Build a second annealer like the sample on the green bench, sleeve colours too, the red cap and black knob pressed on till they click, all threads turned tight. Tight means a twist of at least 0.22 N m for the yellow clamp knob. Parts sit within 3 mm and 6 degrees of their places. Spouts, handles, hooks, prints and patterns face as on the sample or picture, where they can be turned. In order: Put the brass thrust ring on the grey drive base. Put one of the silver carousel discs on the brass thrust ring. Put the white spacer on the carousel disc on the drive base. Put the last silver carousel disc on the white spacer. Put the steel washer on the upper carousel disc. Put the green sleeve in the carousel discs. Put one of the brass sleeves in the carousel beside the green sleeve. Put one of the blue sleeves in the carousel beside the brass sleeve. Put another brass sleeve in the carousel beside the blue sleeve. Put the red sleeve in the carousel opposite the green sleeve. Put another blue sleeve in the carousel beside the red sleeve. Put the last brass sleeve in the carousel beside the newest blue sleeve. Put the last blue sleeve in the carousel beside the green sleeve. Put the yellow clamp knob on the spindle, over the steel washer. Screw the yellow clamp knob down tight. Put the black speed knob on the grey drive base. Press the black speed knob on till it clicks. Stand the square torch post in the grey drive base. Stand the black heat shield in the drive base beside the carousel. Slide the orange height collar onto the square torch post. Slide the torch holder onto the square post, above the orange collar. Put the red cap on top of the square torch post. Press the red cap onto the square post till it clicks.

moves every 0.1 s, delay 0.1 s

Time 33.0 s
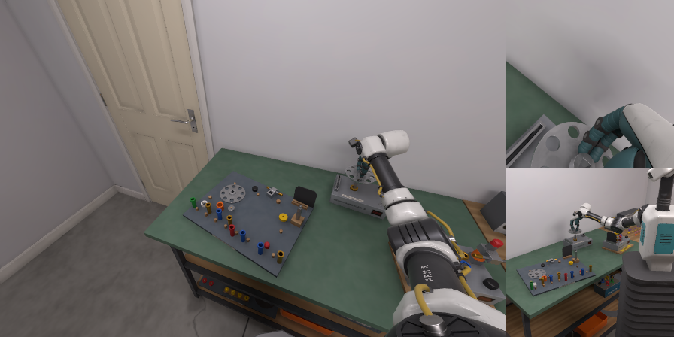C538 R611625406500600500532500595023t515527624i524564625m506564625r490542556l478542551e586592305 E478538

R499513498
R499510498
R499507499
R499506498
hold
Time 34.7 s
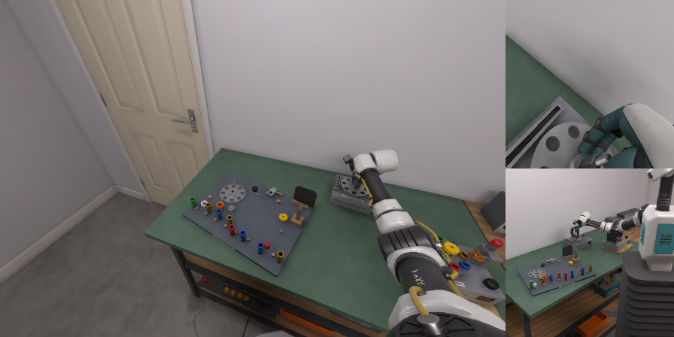C538 R611642405500600500532500595023t515527624i524564625m506564625r490542556l478542551e582597304 E478538

hold
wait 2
R499498498t500509498i499495499m500495498
Rt500501500i500499500m500499500
Rt500498500i500502500m500502500
R499497498t500496500i500504500m500504500
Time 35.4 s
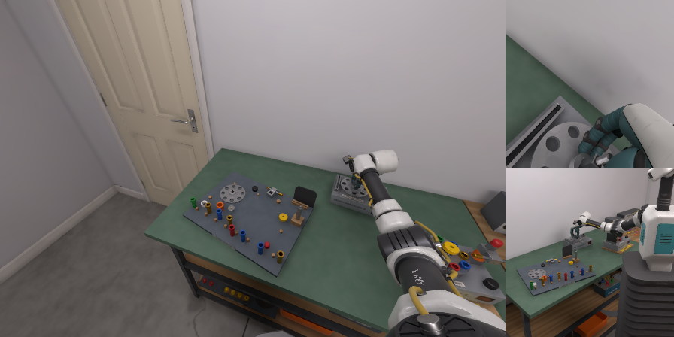C538 R611642405500600500532500595024t515526624i524565625m506565625r490542556l478542551e582597304 E478538

R499493498t500494500i500508500m500508500r500499502l500499501
R500485498m500508500r501497503l501497503
R500472498t500498500i500504500m500504500r500499506l500499504
R499461498t500501500i500499500m500500499r500499504l500499503
R494452497500501500500t500502500i500499500m500498500r500500503l500501504
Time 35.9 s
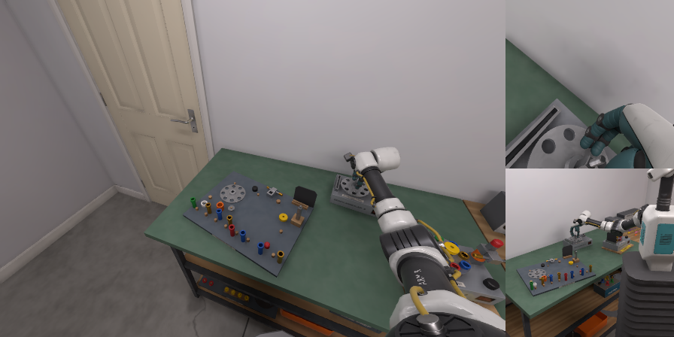C538 R612638405500600500532500595039t515520624i524573626m506573626r490540559l478540553e584596304 E478538

R487451494m500499500r500500502l501499504
R471465490500502500500r500500502l501499504
R456484486500502500500r500500502
R446500483500503501500r500500502
R444505483500503501500r500500502
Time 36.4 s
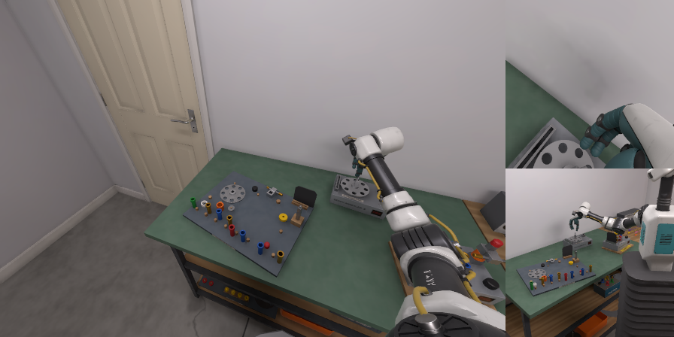C538 R605621403501600500533500594036t515522624i524572626m506572625r490540563l479539559e588595302 E478538

R445508483500503501500
R445509483500503500500
R445509483
R445508483500502500500
R449507485499503501500
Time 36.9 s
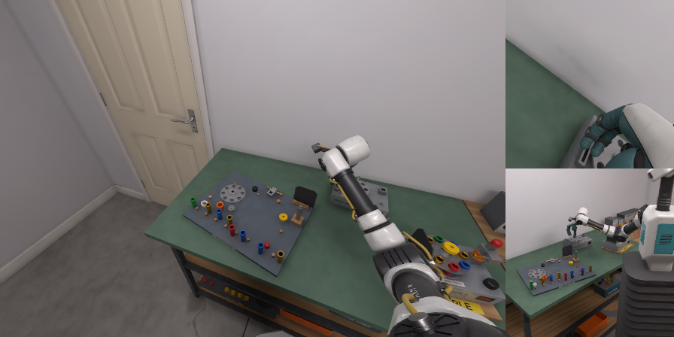C538 R577625395500600501538499592036t515522624i524572626m506572625r490540566l479539559e579607298 E478538

R456506486
R467503490500502500500
R478502493
R490500496
hold
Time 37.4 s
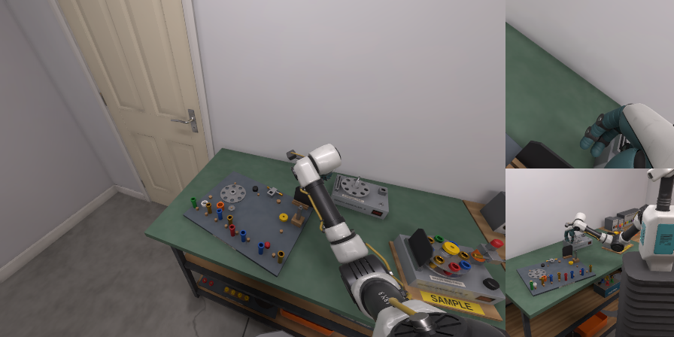C538 R558628390500600501542499591036t515522624i524572626m506572625r490540566l479539559e563617297 E478538

hold
hold
R499498499
B500500503
B500500512
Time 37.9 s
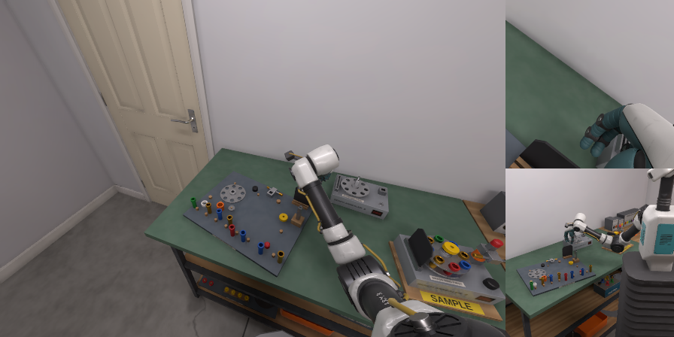C538 R558628390500600500541500591036t515522624i524572626m506572625r490540566l479539559e562617297 E478538

B500500525
B500500538
B500500550
B500500561
B500500569
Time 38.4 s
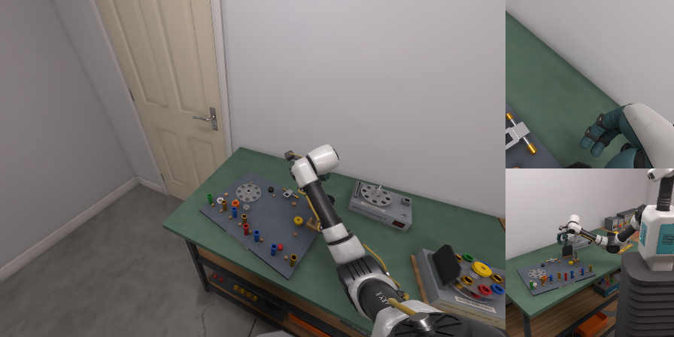C538 R557628390500600500541500591036t515522624i524572626m506572625r490540566l479539559e563617296 E478538

B500500576
B500500579
B500500581
B500500581
B500500575
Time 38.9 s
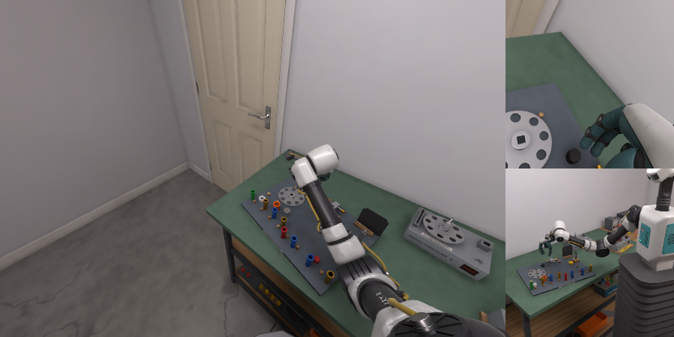C538 R558628390500600500541500591036t515522624i524572626m506572625r490540566l479539559e564617295 E478538

B500500570
B500500562
B500500552
B500500541
B500500527
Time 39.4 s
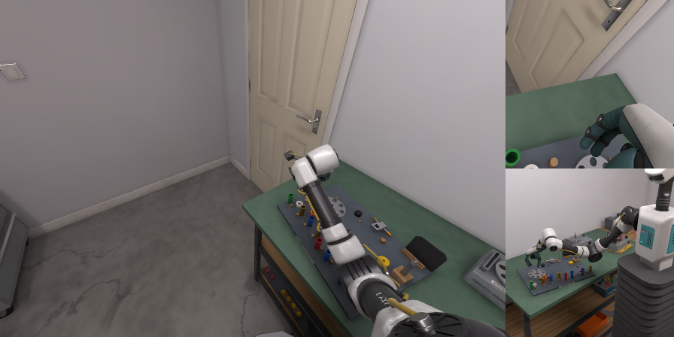C538 R558628390500600500541500591036t515522624i524572626m506572625r490540566l479539559e563617296 E478538

B500500514
hold
hold
hold
hold
